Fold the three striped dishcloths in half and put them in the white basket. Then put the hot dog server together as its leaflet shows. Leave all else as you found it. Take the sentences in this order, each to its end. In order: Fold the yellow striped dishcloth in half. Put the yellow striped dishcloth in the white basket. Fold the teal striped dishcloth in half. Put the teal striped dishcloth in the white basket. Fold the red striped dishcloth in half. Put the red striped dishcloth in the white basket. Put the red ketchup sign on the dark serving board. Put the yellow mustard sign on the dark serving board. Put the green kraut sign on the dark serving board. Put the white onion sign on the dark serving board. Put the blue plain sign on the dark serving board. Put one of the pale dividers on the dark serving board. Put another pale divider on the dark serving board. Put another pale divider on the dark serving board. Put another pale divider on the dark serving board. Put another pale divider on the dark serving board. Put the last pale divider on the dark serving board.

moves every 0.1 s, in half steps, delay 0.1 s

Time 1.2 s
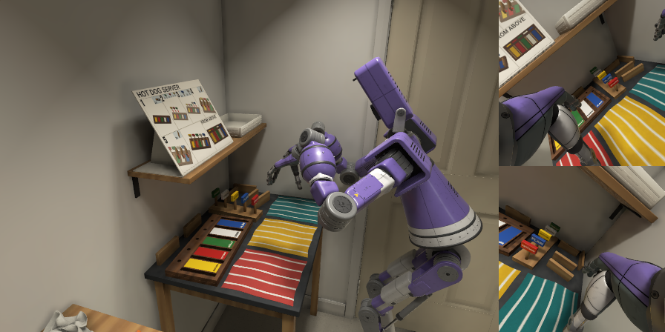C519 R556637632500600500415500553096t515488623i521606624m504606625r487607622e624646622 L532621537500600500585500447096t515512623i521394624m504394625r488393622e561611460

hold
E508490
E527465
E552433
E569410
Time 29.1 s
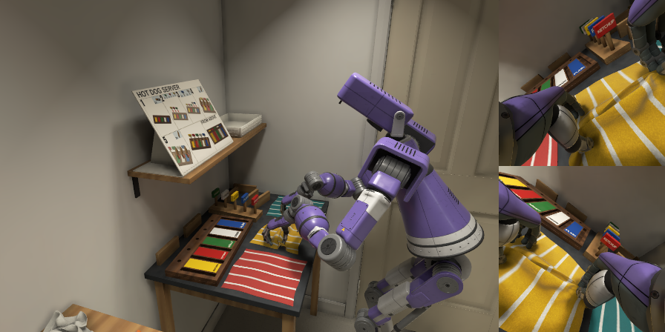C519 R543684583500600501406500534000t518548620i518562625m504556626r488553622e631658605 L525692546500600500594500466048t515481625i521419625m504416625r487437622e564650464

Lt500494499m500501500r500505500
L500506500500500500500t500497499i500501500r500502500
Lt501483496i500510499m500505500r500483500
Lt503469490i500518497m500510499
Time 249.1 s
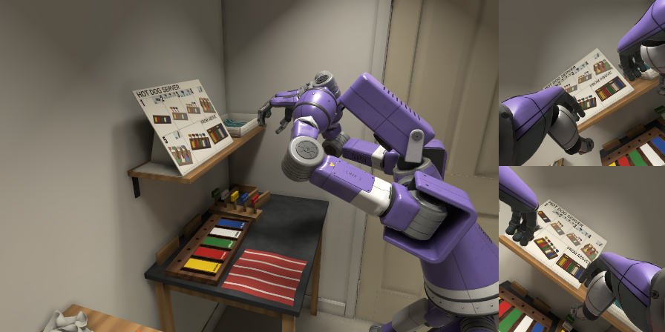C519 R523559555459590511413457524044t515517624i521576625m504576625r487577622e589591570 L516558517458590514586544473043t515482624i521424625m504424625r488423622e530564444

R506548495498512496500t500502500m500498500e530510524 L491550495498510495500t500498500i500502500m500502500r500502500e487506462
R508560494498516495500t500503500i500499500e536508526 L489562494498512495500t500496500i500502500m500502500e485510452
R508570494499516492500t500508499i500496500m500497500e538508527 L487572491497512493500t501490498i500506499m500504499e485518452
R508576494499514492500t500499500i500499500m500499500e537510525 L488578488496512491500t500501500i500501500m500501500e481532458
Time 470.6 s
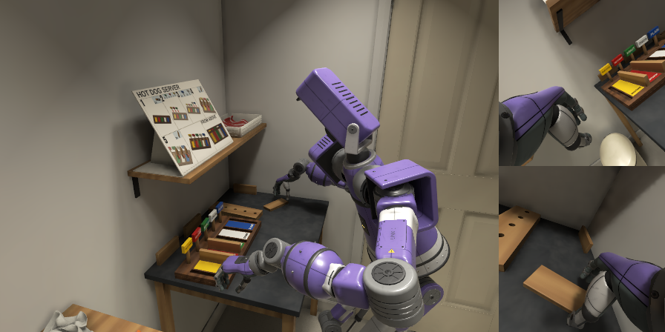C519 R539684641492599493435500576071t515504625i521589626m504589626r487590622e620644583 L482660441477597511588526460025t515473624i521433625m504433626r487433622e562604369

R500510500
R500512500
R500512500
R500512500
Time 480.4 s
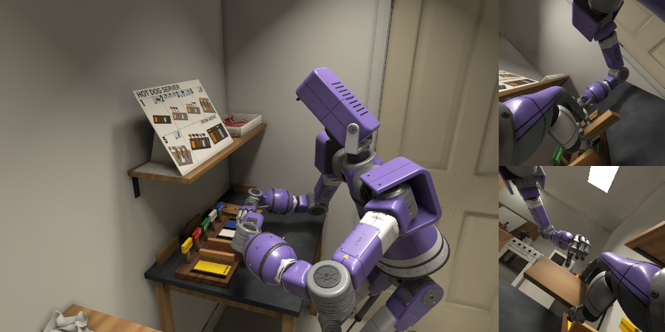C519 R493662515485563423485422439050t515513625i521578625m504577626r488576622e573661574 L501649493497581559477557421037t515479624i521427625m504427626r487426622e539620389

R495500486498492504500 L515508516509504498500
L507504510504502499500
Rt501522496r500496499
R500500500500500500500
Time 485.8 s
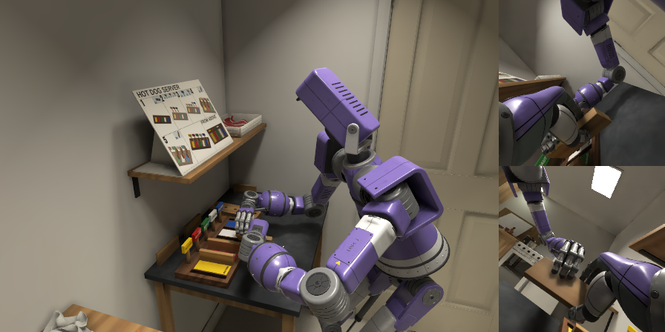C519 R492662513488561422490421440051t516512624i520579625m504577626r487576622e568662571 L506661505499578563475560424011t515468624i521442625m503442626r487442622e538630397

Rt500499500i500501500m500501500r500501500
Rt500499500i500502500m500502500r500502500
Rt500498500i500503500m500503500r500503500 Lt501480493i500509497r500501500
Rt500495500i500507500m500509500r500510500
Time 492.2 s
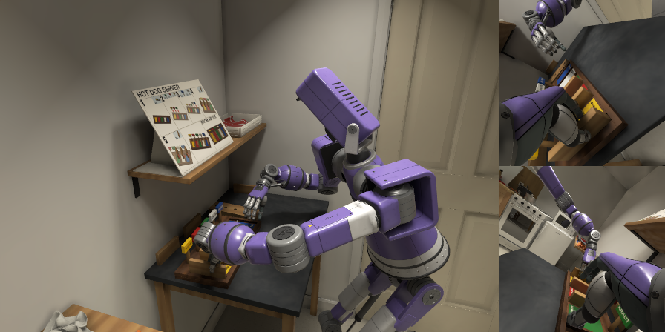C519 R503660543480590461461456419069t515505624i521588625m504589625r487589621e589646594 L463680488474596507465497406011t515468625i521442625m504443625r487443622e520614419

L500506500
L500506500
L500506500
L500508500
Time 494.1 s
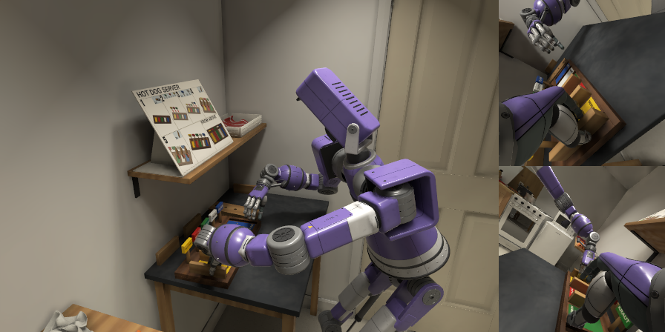C519 R503660543480590461461456419069t515505624i521588625m504589625r487589621e589646594 L463682488474596507465497406014t515470625i521441625m504442625r487442622e520615420

Lt500502500i500497500m500497500r500497500
Lt500506500i500492500m500491500r500490500
Lt500505500
Lt500502500
hold
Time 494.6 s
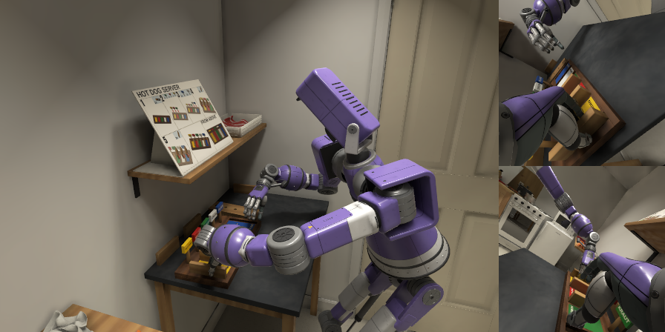C519 R503660543480590461461456419069t515505624i521588625m504589625r487589621e589646594 L463682488474596507466497406028t514476625i521433625m504433625r487432622e520615420

hold
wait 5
R501502512502506499500t500501500i500499500r500497500 L500490500
R506504525503514498500t500506500i500496500m500498500 L500480500
R510506537505522496500t500502500i500498500 L500472500
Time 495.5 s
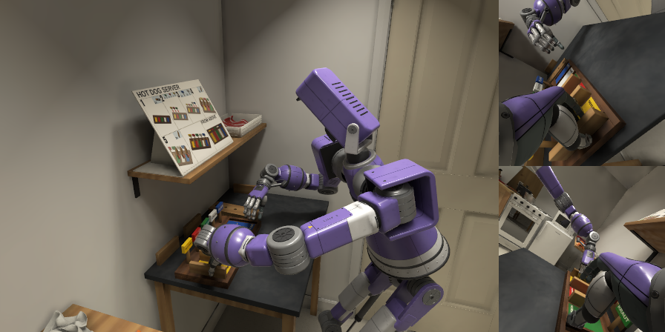C519 R503660545480590462458457420068t515506624i521587625m504589625r487587621e591646594 L463681488474596507466497406028t514475625i521432625m504432625r487431622e520614419

R510508547505528496500t500505500i500496500 L502470499
R510508554506532495500t500499500i501500500m500498500 L500472497
R512508556506534495500t500499500 L498476497
R510508557506536495500 L498482494
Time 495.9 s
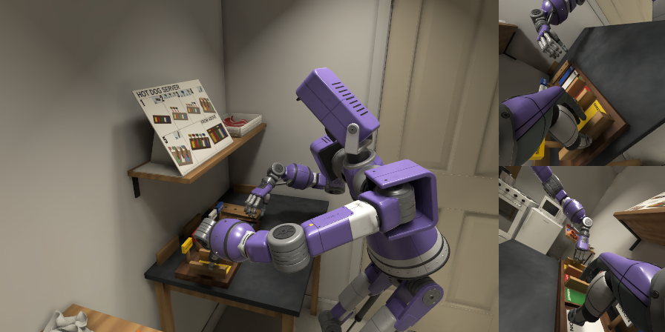C519 R505662556475592470440461430062t515509624i521584625m504586625r487586621e601645592 L463675488473596507466497406028t514475625i521432625m504432625r487431622e519611418

R510510557506536495500i500501500 L498486494
R508508554505534496500 L498488494
R508506554502534496500 L498488494502498499500
R508506554499534496500 L498490491500496497500
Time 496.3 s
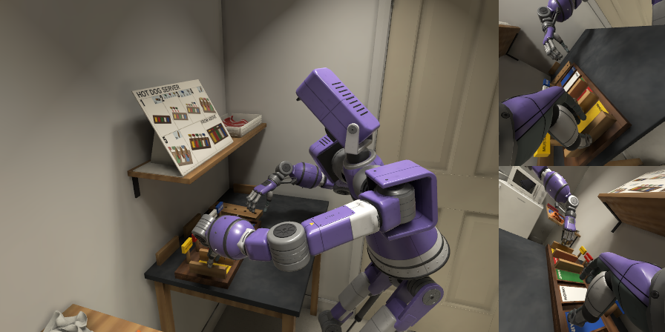C519 R507664568472594481422466447063t515508624i521585625m504586625r487586621e609645589 L463672487474596507466497406028t514475625i521432625m504432625r487431622e520610416

R508506554498534497500 L498490487500496497500
R505506554498534497500 L500492483502494496500
R505506554496536495500 L501492482504490495500
R505504554496536495500 L501492482504488492500
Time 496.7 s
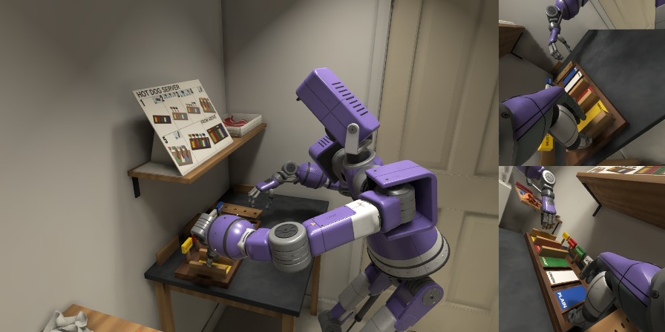C519 R508665581470594486410467470063t515508624i521585625m504586625r487586621e614646585 L463670484476597507470499405028t514475625i521432625m504432625r487431622e520609413

R505506554496534495500 L503492480504488492500e506492481
R504506552496534495500 L503494478504486492500
R503506555495536496500 L502494476504484492500
R502504553495536496500 L502494476504484492500
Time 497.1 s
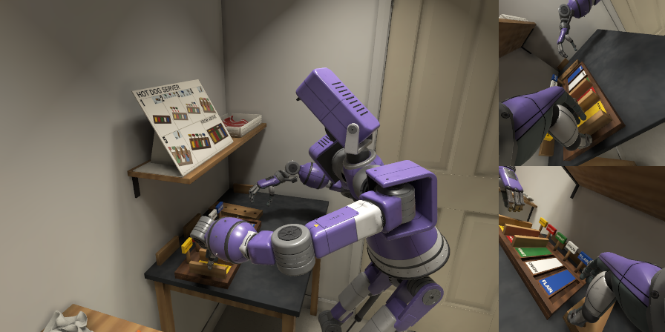C519 R509666593471595491405470496063t515508624i521586625m504586625r487586621e615648582 L463668479481598508480504402028t514475625i521432625m504432625r487431622e522608408

R500504550495536496500 L502494476505484494500
R500502550494536495500 L502496476505484494500
R500502550494536495500 L503496478505486494500
R497504550495534496500 L505496479505486494500
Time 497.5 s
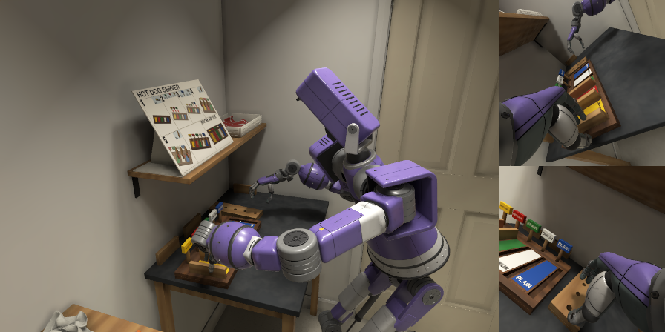C519 R509667604472596494406474523063t515508624i521586625m504586625r487586621e613650581 L464667474485598509492508401028t514475625i521432625m504432625r487431622e525608403

R496504548495534496500 L505496479505486496500
R496502545495534496500 L503496480505486496500
R493502545496536498500e467520492 L503496480506486498500
R492502543497534500500 L504498482506486498500
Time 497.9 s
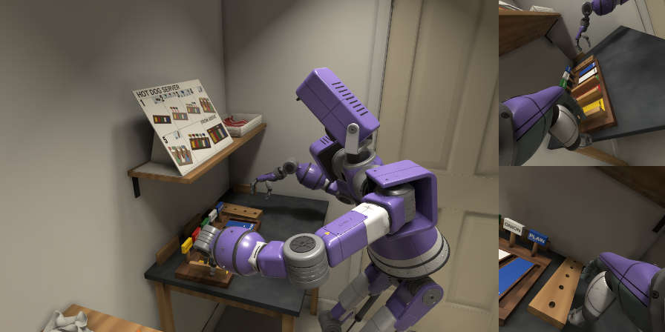C519 R509668615473596497415478548063t515508624i521586625m504586625r487586621e607653580 L465666470487598512503512401028t514475625i521432625m504432625r487431622e528609398

R492502543497536500500 L503498480506486498500e515494476
R491500542496536501500 L503498480508486497500
R491500542497536502500 L505498479508484497500
R491502542497536502500 L505498479506484498500
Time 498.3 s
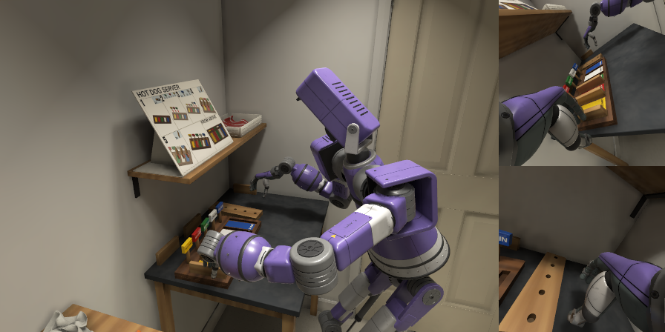C519 R507668624472596501431480570063t515508624i521586625m504586625r487586621e599657579 L466665466487598515514517402028t514475625i521432625m504432625r487431622e532608392

R488502541498536504500 L503496480506486498500
R487502542498536504500 L504498482508486497500
R487502542498536504500 L504498482508486497500
R487500542499534506500 L503500480506486498500
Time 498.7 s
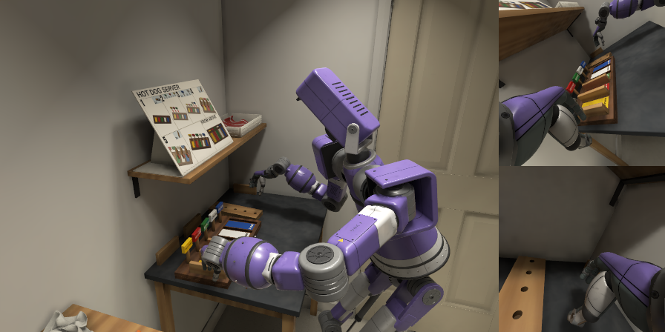C519 R504668634470595506454480586063t515508624i521586625m504586625r487586621e590659578 L467665461487597519526522406028t514475625i521432625m504432625r487431622e536608388

R485502544500534503500 L504500482506486498500
R485502546500536503500 L504500482507486500500
R483502548499536506500 L504498485509486498500
R481504549498536504500 L504498485506486498500
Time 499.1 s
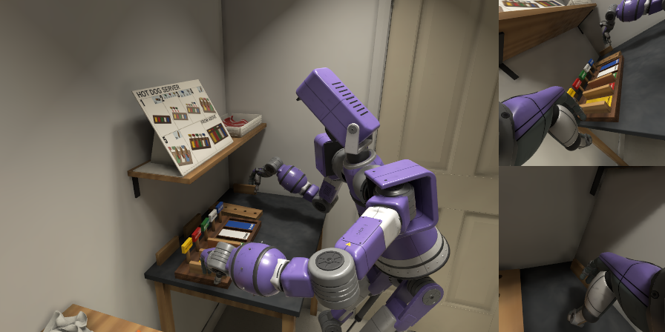C519 R501669644470594513478480596063t515508624i521586625m504586625r487586621e578660578 L467664458486596522535526410028t514475625i521432625m504432625r487431622e540609384

R481506551500536503500 L505498484506486498500
R479506553501536504500 L504498485507488500500
R476506555501536504500 L504500485507488500500
R474510556501534504500 L503500488504488499500
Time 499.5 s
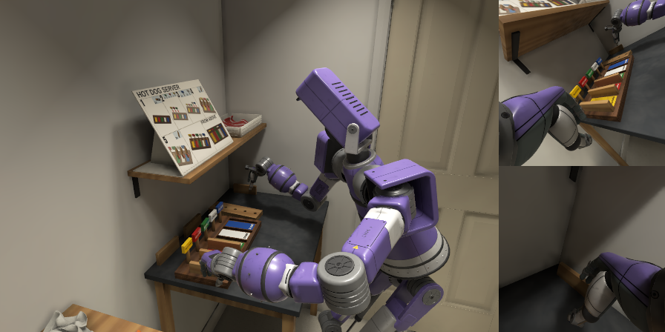C519 R497670656471594520506481598063t515508624i521586625m504586625r487586621e564656580 L468664454484595526545530416028t514475625i521432625m504432625r487431622e544609380

R473510557502534506500 L503500488504488499500
R475512553504532505500 L503498488506490501500
R477508547502526503500 L504500489504490502500e512492489
R484506532502518503500 L502500493e505490494
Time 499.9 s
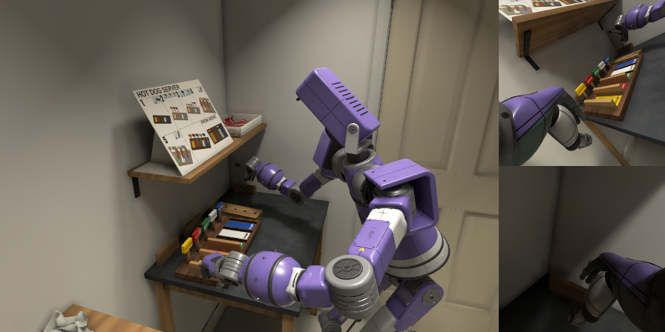C519 R491672668474592528530481593063t515508624i521586625m504586625r487586621e551648583 L469664452482594528552533421028t514475625i521432625m504432625r487431622e547608378

R489504523501514502500 L500500497503496500500
R494504512
hold
hold
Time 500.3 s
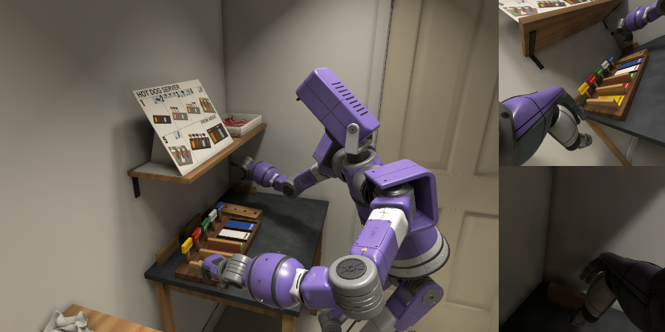C519 R489673672476592530538480590063t515508624i521586625m504586625r487586621e547644584 L469664451481594529554535423028t514475625i521432625m504432625r487431622e548608377

hold
Rt501508500
Rt502515500
Rt501515500
Rt501513500
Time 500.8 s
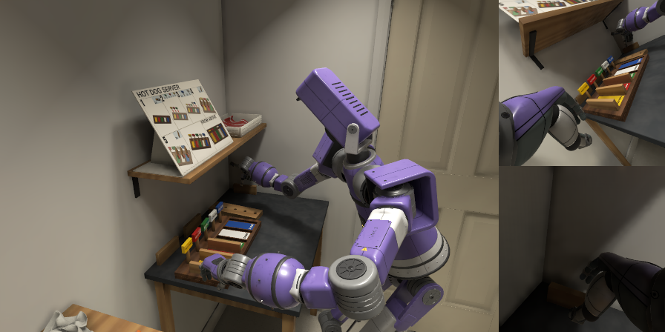C519 R489673672475592530538480590056t516515625i521586625m504586625r487586621e547644584 L469664451481594529553535423028t514475625i521432625m504432625r487431622e548608377

Rt501513499
Rt501513499
Rt501512498
Rt502512498
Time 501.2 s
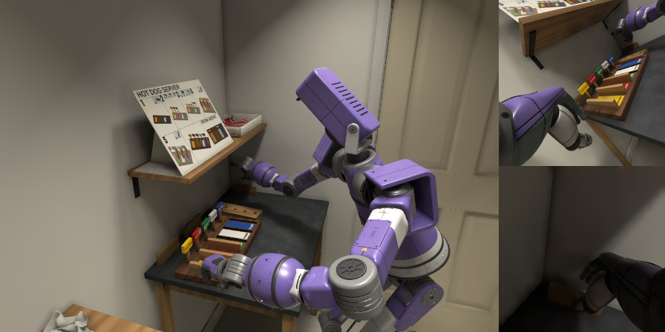C519 R489673672475592530538480591037t518534624i521586625m504586625r487586621e547644584 L469664451481594529553535423028t514475625i521432625m504432625r487431622e548608377

Rt502512498
hold
Rt501504499
hold
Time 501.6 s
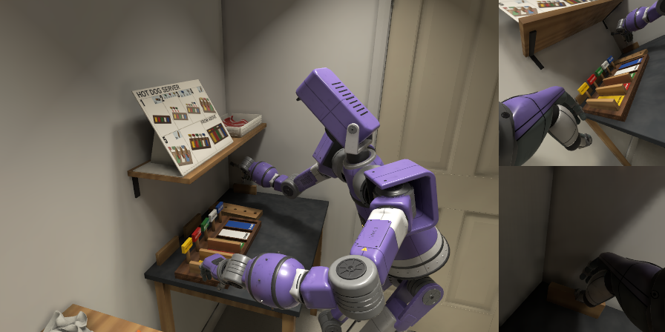C519 R489673672475592530538480591025t519546622i521586625m504586625r487586621e547644584 L469664451481594529553535423028t514475625i521432625m504432625r487431622e548608377

hold
R500502500
R500504500
R500508503
R500512503501500502500
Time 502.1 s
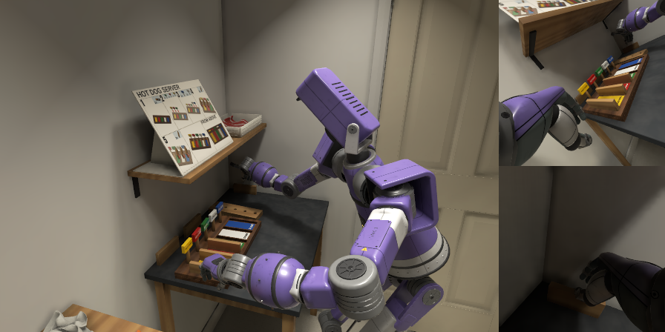C519 R489674672475592530538480591023t520547621i521586625m504586625r487586621e547644584 L469664451481594529553535423028t514475625i521432625m504432625r487431622e548608377

R500512503
R500512503
R500510503498502501500
R498510501
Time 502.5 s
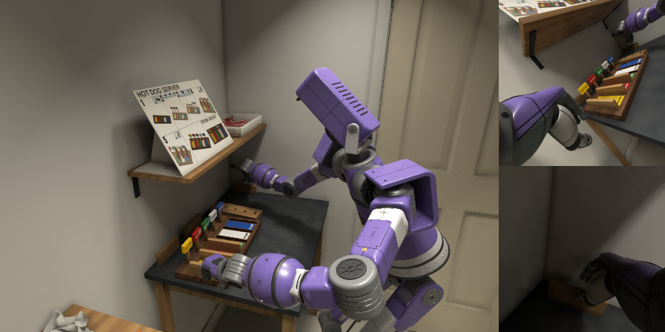C519 R489677673475592530538481590023t520547621i521586625m504586625r487586621e547644584 L469664451481594529553535423028t514475625i521432625m504432625r487431622e548608377

R498510501500500500500
R498510501
R500512500
R500512500
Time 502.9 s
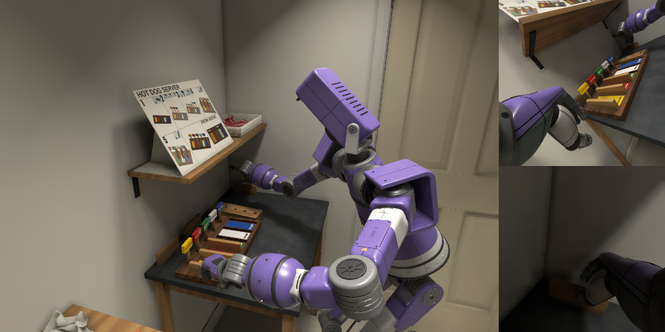C519 R489679673475592530538481590023t520547621i521586625m504586625r487586621e547644584 L469664451481594529553535423028t514475625i521432625m504432625r487431622e548608377

R500512500
R500512500
R500512500
R500512500
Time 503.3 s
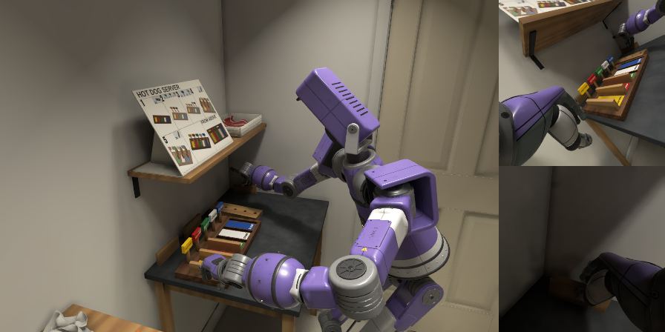C519 R489682673475592530538481590023t520547621i521586625m504586625r487586621e547644584 L469664451481594529553535423028t514475625i521432625m504432625r487431622e548608377

R500510500
R500510500
R500512500
R500512500
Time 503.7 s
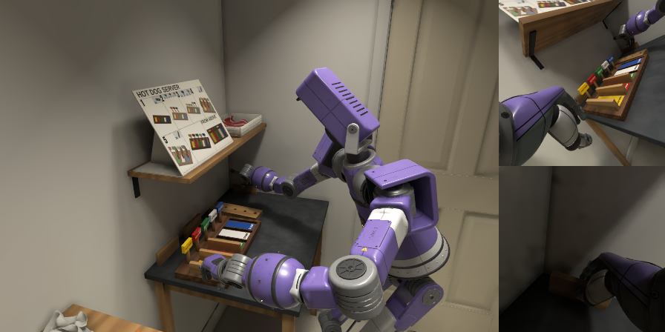C519 R489684673475592530538481590023t520547621i521586625m504586625r487586621e547644584 L469664451481594529553535423028t514475625i521432625m504432625r487431622e548608377

R500510500
R500508500
R500506500
R500504500
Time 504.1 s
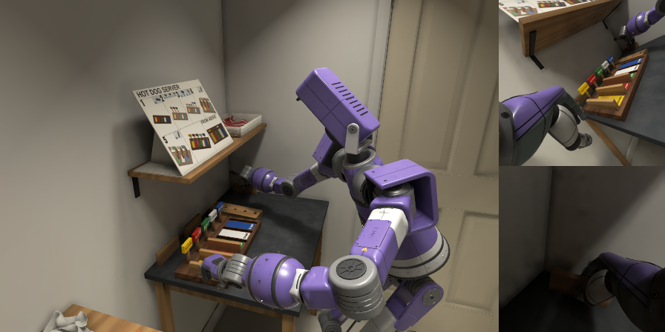C519 R489686673475592530538481590023t520547621i521586625m504586625r487586621e547644584 L469664451481594529553535423028t514475625i521432625m504432625r487431622e548608377

hold
hold
Rt502512494i500493500m500494500r500493500
Rt503518490
Rt503516490i500494500m500494500r500493500
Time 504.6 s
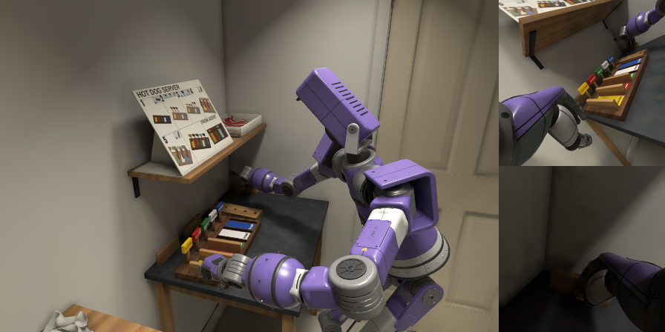C519 R489686673475592530538481590014t521554618i521582625m504583625r487582622e547644584 L469664451481594529553535423028t514475625i521432625m504432625r487431622e548608377

Rt502516488i500494500m500494500r500493500
Rt501516487r500493500
Rt499516486m500496500r500493499
Rt498516486i500493500m500497500r501493499
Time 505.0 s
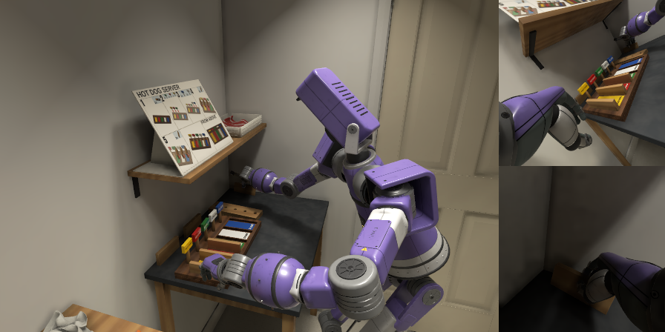C519 R489686673475592530538481590007t524560614i521585625m503580626r487576622e547644584 L469664451481594529553535423028t514475625i521432625m504432625r487431622e548608377

Rt498516486r501492499
Rm501497500
hold
hold
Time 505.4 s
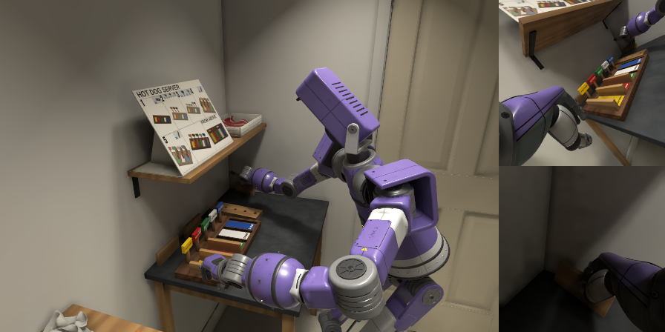C519 R489686673475592530538481590007t524563611i519588625m503581626r487574622e547644584 L469664451481594529553535423028t514475625i521432625m504432625r487431622e548608377

R498488494
R495476486
R492470479
R494468475502498499500
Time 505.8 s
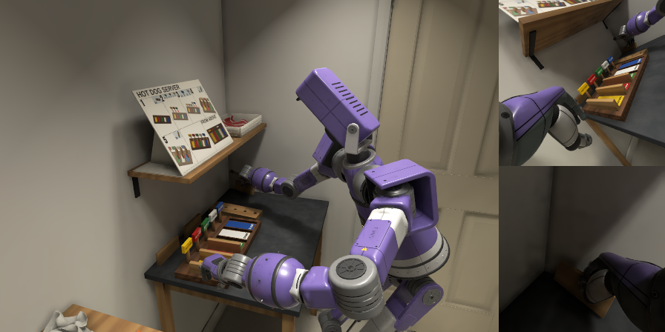C519 R488683671474592530538481590007t524563611i519588625m504581626r487574622e547645582 L469664451481594529553535423028t514475625i521432625m504432625r487431622e548608377

R499470468505496496500
R505478464508492494500
R511482462514486492500
R518484457517482490500e558540484
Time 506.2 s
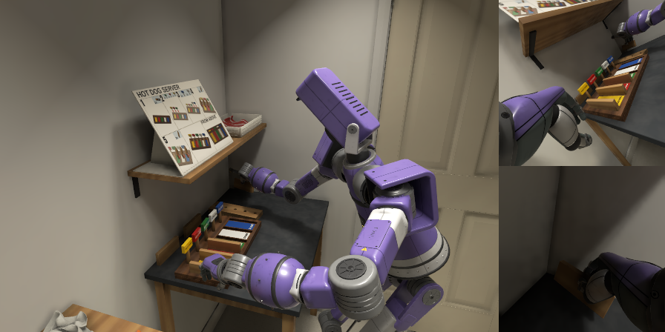C519 R488677664476591534534475591007t524563611i519588625m504581626r487574622e552652578 L469664451481594529553535423028t514475625i521432625m504432625r487431622e548608377

R521486455519480489500
R523488453519480489500
R521492455514482489500
R518492454510486493500
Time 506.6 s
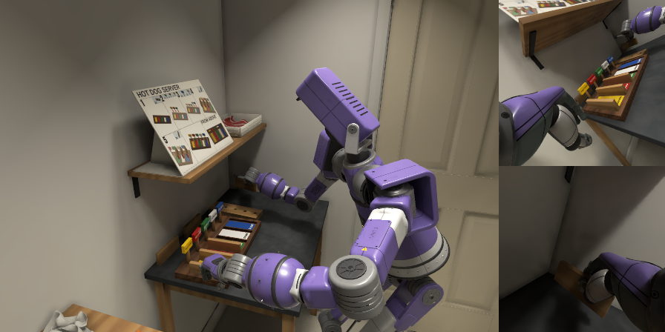C519 R493674655478588543518461590007t524563611i519588625m504581626r487574622e566659575 L469664451481594529553535423028t514475625i521432625m504432625r487431622e548608377

R515494449506488495500
R512496449503492498500
R511496447500494497500
R508496444500494497500
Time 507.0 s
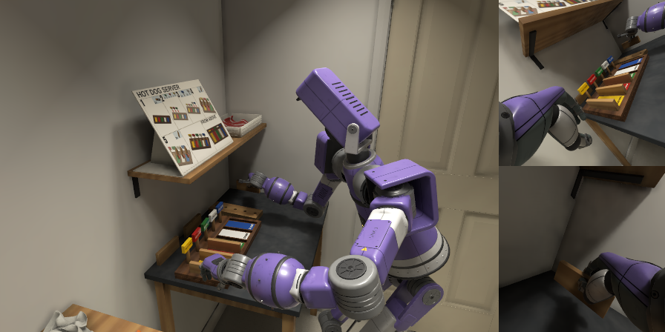C519 R496673644477587545509456589007t524563611i519588625m504581626r487574622e573663570 L469664451481594529553535423028t514475625i521432625m504432625r487431622e548608377

R509496441500494500500e527512480
R508498440500492500500
R507498435500492500500
R504498435500494500500
